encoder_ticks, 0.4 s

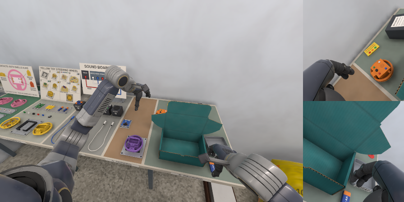R joints 60 51 -84 136 29 -102 55, 382 -171 162, 0 0 -100, 100 -3 0, 68, tips 15 6 124, 24 88 125, 6 88 125, -10 40 66, -21 39 59. L joints 37 65 -47 95 47 -92 16, 573 188 267, 7 -2 -100, -96 26 -7, 96, tips 15 12 123, 24 -105 124, 6 -106 125, -10 -40 66, -21 -39 60. Torso joints 580. Base. Head 15 38. Camera 117 19 654, 76 20 -62, 25 -97 0
2731,2633,1093,3592,2381,888,2675,68,15,6,124,24,88,125,6,88,125,-10,40,66,-21,39,59,2471,2789,1517,3127,2581,1004,2233,96,15,12,123,24,-105,124,6,-106,125,-10,-40,66,-21,-39,60,580,0,0,2048,2213,2483

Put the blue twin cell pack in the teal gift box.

2728,2634,1093,3594,2379,884,2678,68,15,5,124,24,89,125,6,89,125,-10,40,66,-21,39,59,2474,2788,1518,3130,2583,1003,2233,96,15,12,123,24,-106,124,5,-106,125,-10,-40,66,-21,-39,60,580,43,-60,2083,2213,2483
